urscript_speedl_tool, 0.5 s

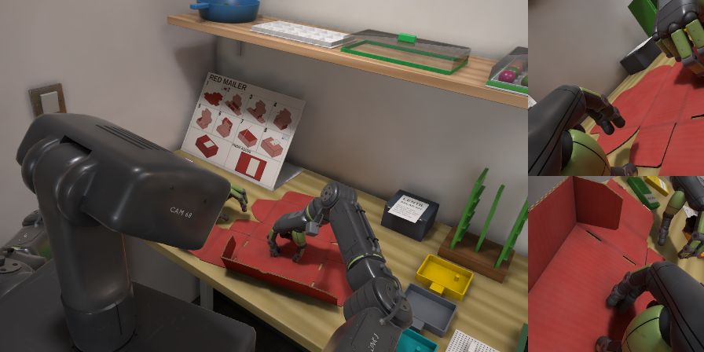R 95 697 822, 1 100 1, -89 0 46, 35, tips 15 22 124, 24 71 125, 6 73 125, -10 40 66, -21 39 59. L -45 675 965, 55 83 12, -81 56 -17, 42, tips 15 -18 124, 24 -76 126, 6 -75 125, -10 -40 66, -21 -39 59. Base. Camera 715, 3 50 87, 100 -6 0

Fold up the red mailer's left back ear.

speedl(in_tool([0.000, 0.000, 0.000, 0.00, 0.00, 0.00]), a=5) # right
rq_move(145) # right
set_thumb([0.000, 0.000, 0.000]) # right
set_index([-0.001, 0.002, 0.000]) # right
set_middle([0.000, -0.002, 0.000]) # right
set_ring([0.000, 0.000, 0.000]) # right
set_little([0.000, 0.000, 0.000]) # right
speedl(in_tool([0.016, -0.009, 0.030, 0.00, 0.00, 0.00]), a=5) # left
rq_move(144) # left
set_thumb([0.000, 0.000, 0.000]) # left
set_index([0.000, 0.000, 0.000]) # left
set_middle([0.000, 0.000, 0.000]) # left
set_ring([0.000, 0.000, 0.000]) # left
set_little([0.000, 0.000, 0.000]) # left
set_base([0.000, 0.000, 0.000])
